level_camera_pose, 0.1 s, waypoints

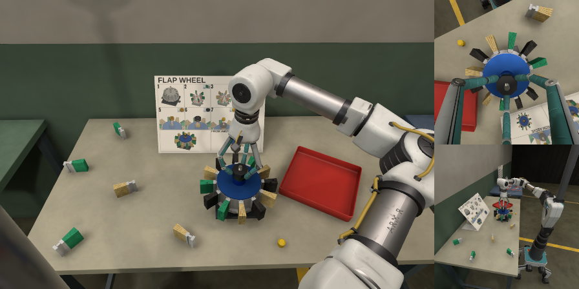R 75 598 508, 0 100 0, -63 0 77, 42, tips 0 -27 199, 24 14 199, -24 14 199. Base. Camera 752, 1 69 72, 100 -1 0
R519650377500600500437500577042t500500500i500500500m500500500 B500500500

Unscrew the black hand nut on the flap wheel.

R519649377500600500440500580028t500501500i498499500m502498500
